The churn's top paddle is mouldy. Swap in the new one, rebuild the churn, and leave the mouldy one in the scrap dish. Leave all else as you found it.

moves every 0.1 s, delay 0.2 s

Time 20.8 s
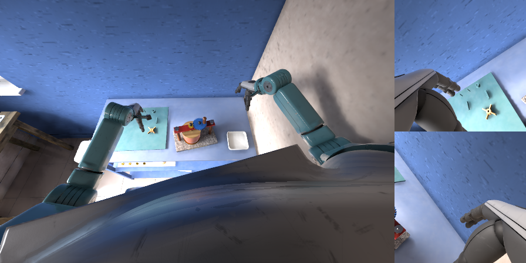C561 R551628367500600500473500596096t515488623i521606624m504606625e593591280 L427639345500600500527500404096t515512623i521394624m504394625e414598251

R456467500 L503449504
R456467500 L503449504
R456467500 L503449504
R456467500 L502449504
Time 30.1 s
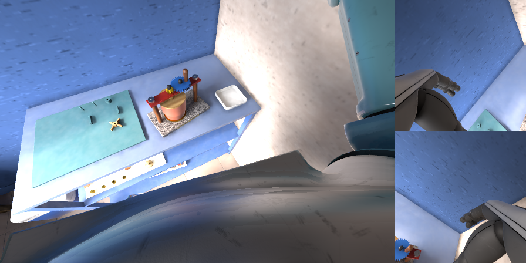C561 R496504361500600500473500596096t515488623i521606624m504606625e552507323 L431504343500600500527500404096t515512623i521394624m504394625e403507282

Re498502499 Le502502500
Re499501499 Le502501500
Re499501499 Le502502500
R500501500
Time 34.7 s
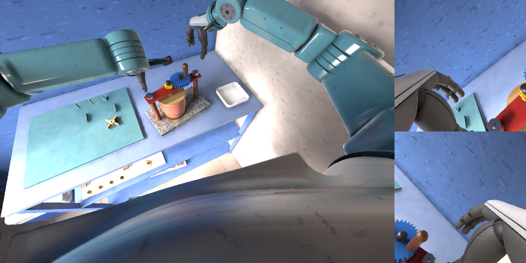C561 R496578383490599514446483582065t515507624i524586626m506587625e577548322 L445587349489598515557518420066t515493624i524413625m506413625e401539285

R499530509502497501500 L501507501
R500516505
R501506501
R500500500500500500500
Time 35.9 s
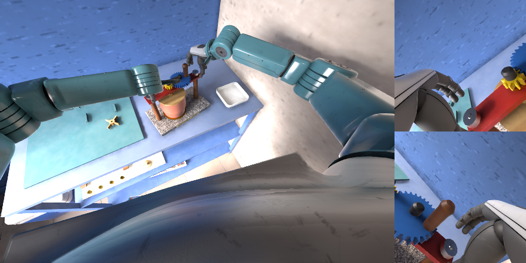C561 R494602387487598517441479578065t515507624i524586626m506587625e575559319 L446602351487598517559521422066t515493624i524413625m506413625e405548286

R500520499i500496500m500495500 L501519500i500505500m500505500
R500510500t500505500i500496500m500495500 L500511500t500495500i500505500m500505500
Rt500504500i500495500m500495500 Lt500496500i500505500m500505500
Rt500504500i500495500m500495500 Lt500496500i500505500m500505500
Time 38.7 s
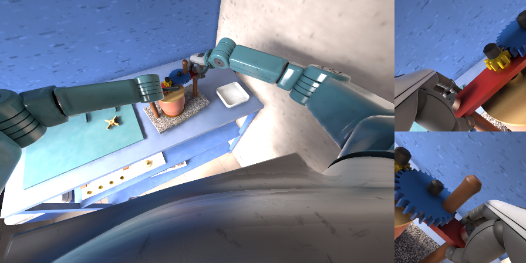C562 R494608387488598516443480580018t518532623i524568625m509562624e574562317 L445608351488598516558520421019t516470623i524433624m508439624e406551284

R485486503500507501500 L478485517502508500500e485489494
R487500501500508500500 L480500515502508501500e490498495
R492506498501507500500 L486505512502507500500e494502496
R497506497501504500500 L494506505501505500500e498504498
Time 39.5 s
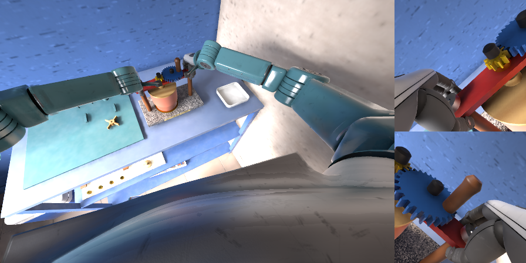C562 R488611389491598518456480588018t518532623i524568625m509562624e565565318 L434611362491598517544520412019t516470623i524433624m507439624e398549280

R500498497 L501498497e502501502
R501496496 Le501500501
R501495496 L502494496
R501495496
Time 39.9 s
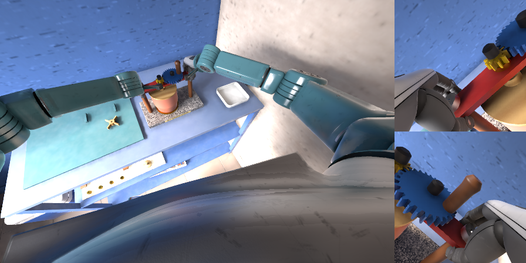C562 R488613389491598518456480587018t518532623i524568625m509562624e564566318 L434613362491598518544520413019t516469623i524433624m507439624e399551281

hold
hold
R501502496t502531486i498483495m497485493
Rt500511497i499494499m499495498 L501501497t503469486i498516495m498514493
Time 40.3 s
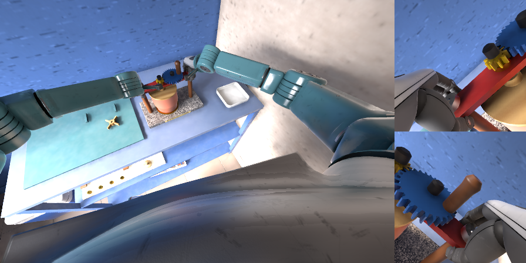C562 R488614389491598518456480587018t518532623i524568625m509563624e564566318 L434613362491598518544520413019t516469623i524433624m507439624e399551280

R502501496t500499500i500501500m501500500 Lt501489497i499506499m499505498
Rt501498500m501500500 Lt500501500i500499500m501500500
Rt501498500i500500499m500501500 Lt500501500m501499500
Rt500499500i500501500m500501499 L501501497t500501500i500499500m500499500
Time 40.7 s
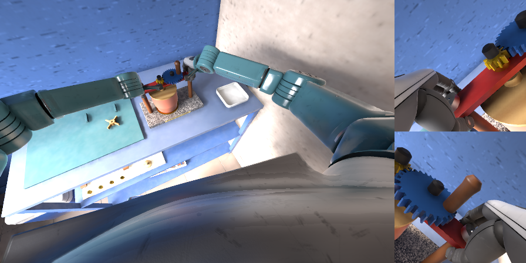C562 R487614390490598518456479587022t517530623i524571625m509565625e563566318 L434614363491598519544520413021t516470623i523431625m507438624e399552281

Rt500494500i500505500m500506499 Lt500501500i500499500m500499499e501497502
Rt499486501i500512500m500514499 Lt500507500i500495500m500493499
Rt498482501i499519500m500521499 Lt500513501i500488500m499485500
R502501499t498484501i500515500m497519500 Lt500517501i500480500m499478500
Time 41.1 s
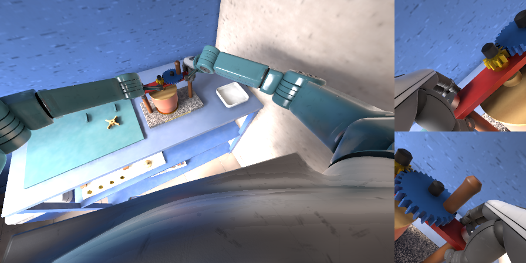C561 R487614389490598519456479587031t517526623i524575625m509570625e564566319 L434614363491598519544521413026t516472623i524428625m508435624e399551281

R501496499t499490500i500505500m497509500 Lt500515501m499481500
R500488500i500498500m498501501 L499499500500499500500t500510500i500494500m499491500
R500480500i500496500 L500493500i500502500m500499501
R501476500499499500500t500506500m500497501 L500486500i500504500
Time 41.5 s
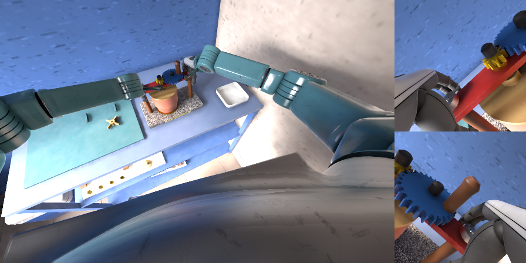C561 R487612389491598519456479587066t515508624i524590625m507589624e564566319 L434614362491598519544521413065t515490624i524409625m507412624e399551282

R503472501497496499500i500493500m500492500 L499478500
R506471502495493497500i500489500m500489500 L502471501499500500500
R512473505493490495500t500504500i500495500m500495500 L511467507496500499500
R517476506492488494500t500504500i500495500m500495500 L522465515493500497500
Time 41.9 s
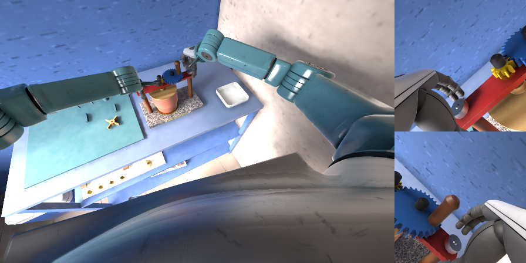C561 R488602389491598516452482586056t516512624i524584625m506583625e565562321 L434607363491598519544521413065t515493624i524413625m507413625e398548282

R520478507491487494500 L531470521491500495500e532480521
R520481507492488494500t500509499i500494500m500494499 L536476523490501495500
R512488504495493497500t499501500i500499500m500499500 L532481521491501496500
R504495501498498499500t500508499i500495499m500496499 L525486516494500497500
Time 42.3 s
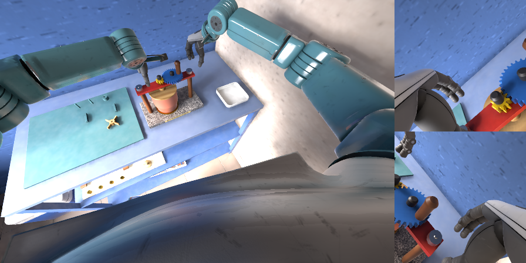C561 R496591391498600503437497578045t516517624i524577625m506576625e566552324 L444593369496600508545509411065t515493624i524413625m507413625e405540287

R500499500t500497500i500502500m500502500 L514493509497500498500
Ri500502500
Rm500503501
hold
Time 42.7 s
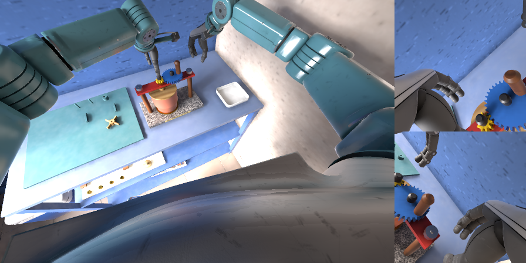C561 R498589392500600500434500575039t515521624i524574625m506574625e566549325 L453588374500600500545500411065t515493624i524413625m507413625e420537293

hold
Lt499502501i499497501m499505498
Lt500508501i497491501m498522490
Lt500514500i494486500m498536472
Lt500515498i493486498m500535461
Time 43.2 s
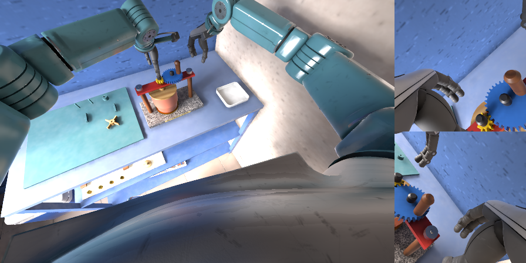C561 R498589392500600500434500575044t515517624i524576625m506577626e566549325 L453589374500600500545500411066t515494624i523412625m507414625e420537293

Lt500511498i496492498m499519463
Lm500508478
Li498498499m501502493
Lm501501496
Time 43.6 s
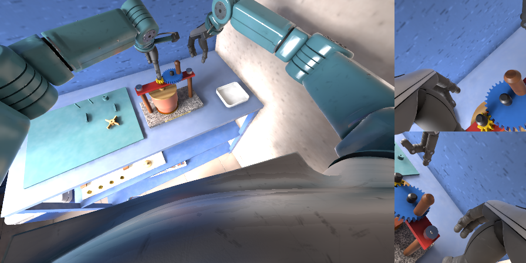C561 R498589392500600500434500575044t515517624i524576625m506577626e566549325 L453589374500600500545500411069t515510624i518396625m505455585e420537293

L500501500t500497501i499502501
L503512499t500492501i499507501
L506524499500499500500t500496501i499505501m500500499
L505525499t500495500i500505500
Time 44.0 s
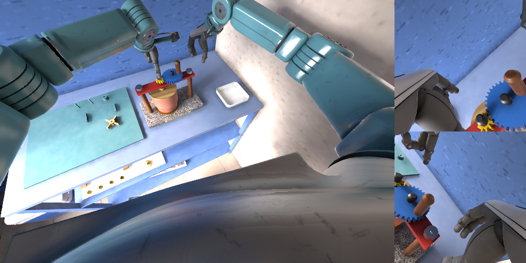C561 R498589392500600500434500575044t515517624i524576625m506577626e566549325 L453589374500600500545500411070t515512623i516396624m506456575e420537293

L501520500t500495500i500505500
L499511500
L500504500t500495500i500505500
Lt500495500i500505500
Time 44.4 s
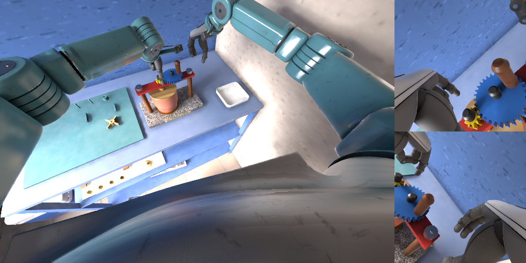C561 R498589392500600500434500575044t515517624i524576625m506577626e566549324 L455598374500600500546500411059t515504624i515404625m506456574e422542293

Lt500495500i500505500
Lt500495500i500505500
Lt500495500i500505500
Lt500495500i500505500
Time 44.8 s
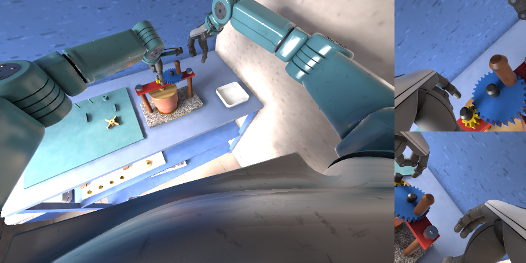C561 R498589392500600500434500575044t515517624i524576625m506577626e566549325 L455599374500600500546500411049t515498624i515411625m506456574e422543293

Lt500495500i500505500
Lt500496500i500505500
Lt500496500i500505500
Lt500496500i500505500
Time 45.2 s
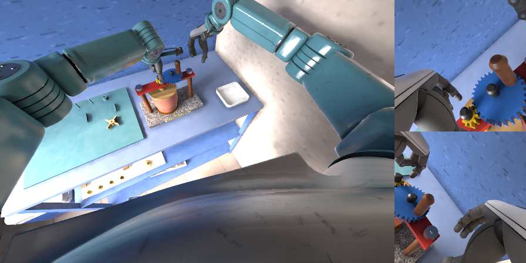C561 R498589392500600500434500575044t515517624i524576625m506577626e566549325 L455599374500600500546500411040t515492624i515417625m506456574e422543293

Lt500496500i500505500
Lt500496500i500505500
Lt500496500i500505500
Lt500496500i500505500
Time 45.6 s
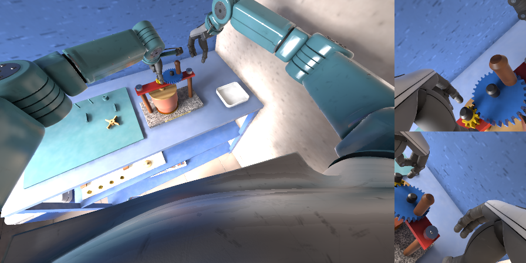C561 R498589392500600500434500575044t515517624i524576625m506577626e566549325 L455599374500600500546500411032t515487624i515423625m506456574e422543293

Lt500496500i500505500
Lt500496500i500505500
Lt500496500i500505500
Lt500496500i500505500
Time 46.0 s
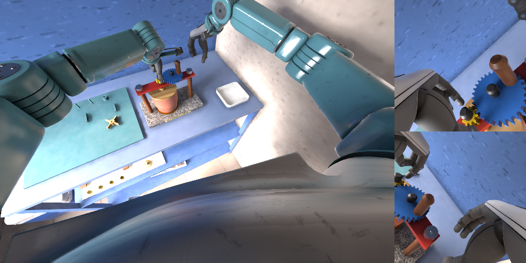C561 R498589392500600500434500575044t515517624i524576625m506577626e566549325 L455599374500600500546500411025t515483624i515429625m506456574e422543293

Lt500495500i500505500
Lt500495500i500505500
Lt500495500i500505500
Lt500495500i500506500
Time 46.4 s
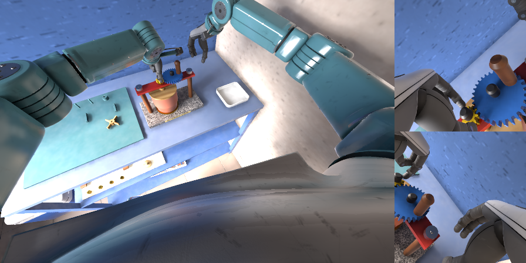C561 R498589392500600500434500575044t515517624i524576625m506577626e566549325 L455599374500600500546500411017t515478624i516435626m506456574e422543293

Lt500495500i501506500
Lt500495500i500501500
Lt500495500i500500499
Lt500493498i501511497
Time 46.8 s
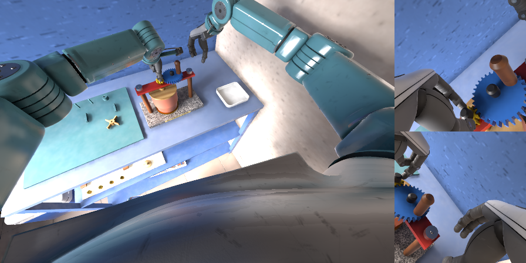C561 R498589392500600500434500575044t515517624i524576625m506577626e566549324 L455599374500600500546500411009t515472624i515440626m506456574e422543293

Lt502480493i505526490m500500497
Lt504468486i508537481
Lt504465483i508538478m500500497
Lt504464483i508538478m500500497
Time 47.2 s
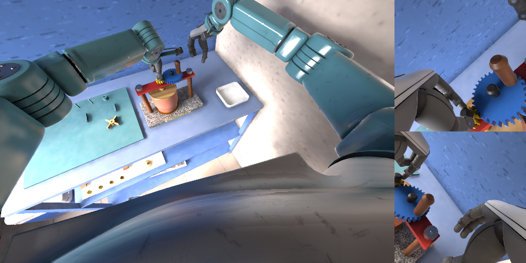C561 R498589392500600500434500575044t515517624i524576625m506577626e566549324 L455599374500600500546500411006t516469624i515441626m506456573e422543293

Lm500500497
Lm500500497
Lm500500497
hold
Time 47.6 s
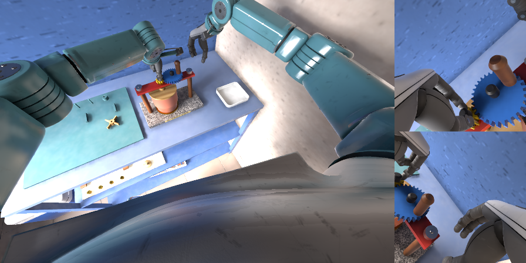C561 R498589392500600500434500575044t515517624i524576625m506577626e566549324 L455599374500600500545500411004t516468624i516442626m506456569e422543293

L499498499m500500497
L499494499
L499488499m500500497
L499484499
L499484499e498488501
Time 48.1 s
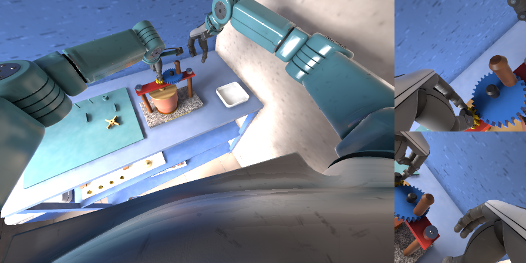C561 R498589392500600500434500575044t515517624i524576625m506577626e566549324 L455599374500600500545500411004t516468624i516442626m507456565e422543292

L499484499m500499499
L500484499
L501485499t503467485i507535481
L500482500t503466484i507536479
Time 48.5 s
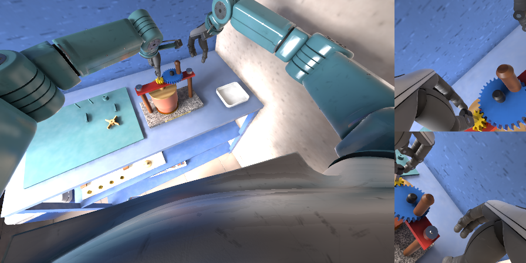C561 R498589392500600500434500575044t515517624i524576625m506577626e566549324 L455592374500600501546501411004t516468624i516443626m507456563e421539293

L500488499t504467485i507535481
Lt503474489i505528486m500499499
Lt502481493i503521491m500499498
Lt502484495i503519493m500500499
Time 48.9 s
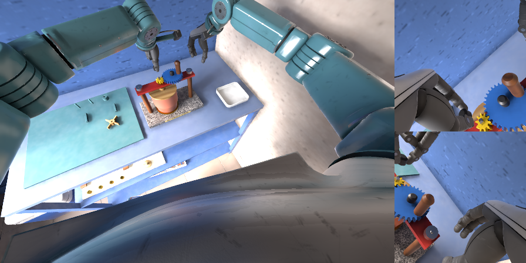C561 R498589392500600500434500575044t515517624i524576625m506577626e566549325 L455587374500600500546500411004t515468624i516443626m507455563e421536293

Li499519492
Lt507485495i496519491m500501501
L500500500i501519492
hold
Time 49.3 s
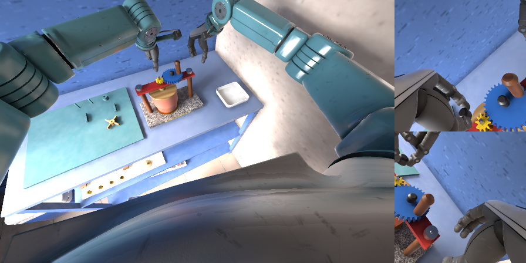C561 R498589392500600500434500575044t515517624i524576625m506577626e566549325 L455587374500600500546500411004t512468624i519443626m507455561e421536293

hold
L490500489t505484495i498516493
R499498499 L479503477501500500500t505487497i498514495
R493489497500501500500e498491502 L470510468i499513495
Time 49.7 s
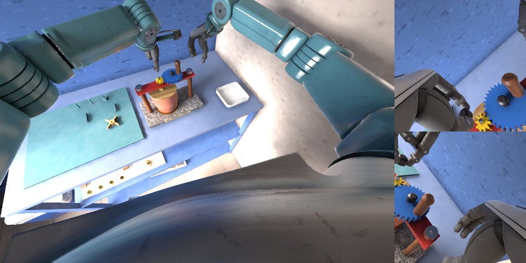C561 R498589392500600500434500575044t515517624i524576625m506577626e566549325 L455587374500600500546500411005t515469624i520444626m507455562e421536293

R485479494500503500500 L467517464501500500500
R472481489500504500500 L466521463t501486496
R460489485500504500500 L466524463501500500500t500485495e458509472
R455496483500504500500 L466525463t500488496i502512496e461508470
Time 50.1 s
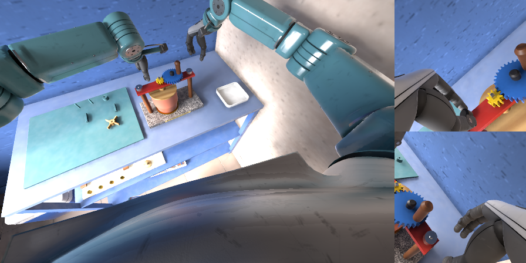C561 R495585391500600500436500577044t515517624i524576625m506577626e565546325 L444591362500600502546502411006t519470625i516443626m507455562e403539286

R454502482500505500500 L466525463t499491498i502510497e465510468
R455508482500505500500 L467525464501500500500t498493499i501507498e468510466
R455510483501505500500 L468526465m500500501
R458517484501504500500 L469530466501501500500t499493498m500500502
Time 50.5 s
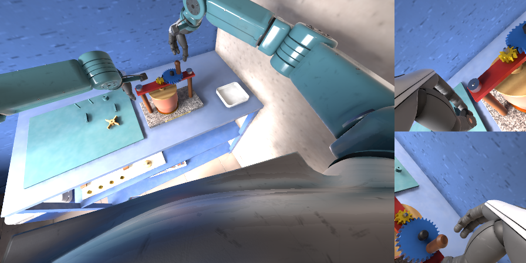C561 R477583384500600499441500581044t515517624i524576625m506577626e553545326 L429602346500600504546503411006t519470624i516443626m507455562e386543273

R463521485500504500500 L470534468
R475524490500504500500 L474539472501500500500
R486523494500503500500 L478543476m500500501e490514476
R495515498 L482547480501500500500e496516483
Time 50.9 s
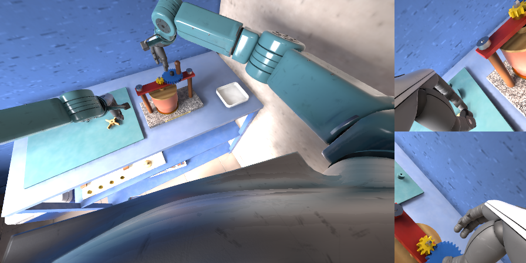C561 R459589377500600500446500584044t515517624i524576625m506577626e538547324 L415614331500600506545505411007t517470625i516442626m507455564e375548258

R499506500 L486549485501500500500e501519488
L491547491501500500500e505521495
L496541495501500500500e508520500
R500500500 L499530498501500500500t499492498i501509497e507515502
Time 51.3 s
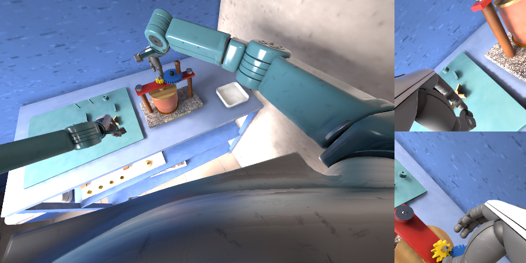C561 R455596375500600500449500586044t515517624i524576625m506577626e534550322 L407634322500600507545507411007t517470625i516442626m507455565e372555249

L500519500t499493498i501507498
L500510500
hold
Li501510497
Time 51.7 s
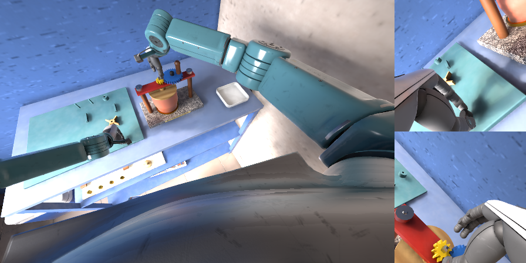C561 R455596375500600500449500586044t515517624i524576625m506577626e534550322 L406648321500600508545508411007t517471624i516442626m507455565e375562250

Lt499492498i502512496m500500499
Lt499490498i502513496
Lt500489497i503513495
R499505499 Lt500494499i501507498
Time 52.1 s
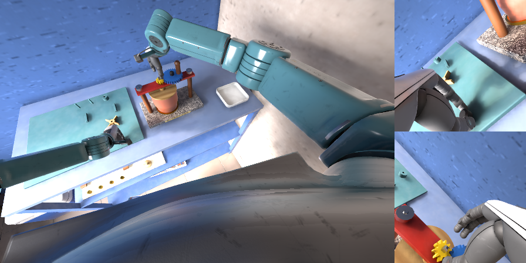C561 R455596375500600500449500586044t515517624i524576625m506577626e534550323 L406648321500600509545508411006t516470624i516443626m507455565e375562250

R499513496 Lt501500500i499500500m500500501
R499518495t500505501i500496501m500495500 Lt500501500i499499500
R500517497 Lt500502500i500499500
R500511499i500495500m500495500 Lt500503500i500499499
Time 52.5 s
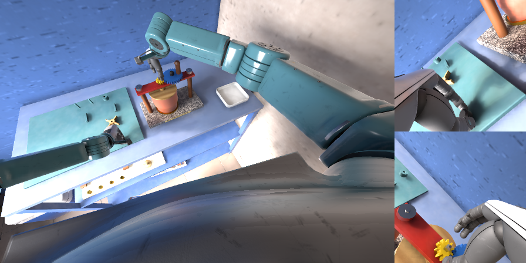C561 R455598375500600500449500586044t515517624i524576625m506577626e534552322 L406648321500600509545508411007t516470624i516442626m507455564e375562250

R500505500t500505500i500493500m500495500 Lt500504500i500498499
Rt500505500i500493500m500495500 L500498500t499510500i499489499m500501503
Rt500505500i500494500m500494500 L500491500t498511500i499489499m500502504
Rt500501499i500497499m500499499 L500481500500501501500i500493500m500500503
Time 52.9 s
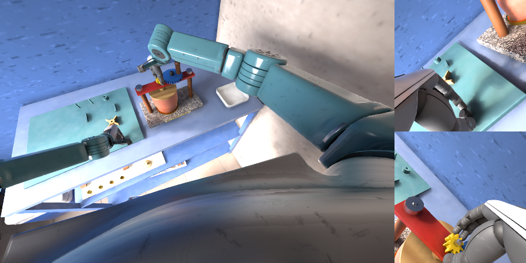C561 R455603374500600500449500586033t516523625i524570626m506570626e534554321 L406648321500600509545508411009t517471624i516440626m507455565e375562250

R500500500t500506499i499496499m500498499 L500472501500505501500t499506500i500495500m500500502
Rt500511497i499494498m500496498 L502464504499509500500t500502500m499500505
Rt501513497i499493498m500495498 L504456507498512500500t500499501m499500505e489471497
R500496500m500495498 L508451512498515501500t500497501e491468501
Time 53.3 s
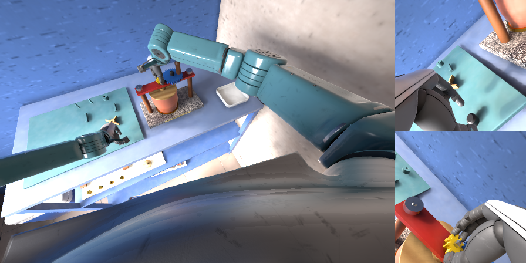C561 R455603374500600500449500586029t515524625i524567626m506568625e534554321 L406641321499600509542508410025t515482624i515429625m507456569e373558248

R500490500t501512497i499492498m500494498 L511451518499516501500t500497500m500500502e495471505
R501481500 L514454523498516500500t500498500e500474511
R502473499 L517458528498516500500e505475519
R511474493 L520462533498516501500
